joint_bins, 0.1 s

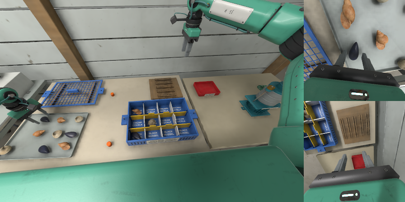R joints 111 37 -100 78 -75 95 -49, 677 -245 303, 1 0 -100, 100 1 1, 50. L joints 80 85 -96 92 -91 74 -111, 479 627 37, 0 0 -100, -89 46 0, 49. Torso joints 596. Base. Camera 127 -6 581, 61 -6 -79, -9 -100 0

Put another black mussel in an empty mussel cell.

128 128 128 128 128 128 128 115 127 128 127 128 128 126 128 114 128 128 128 128
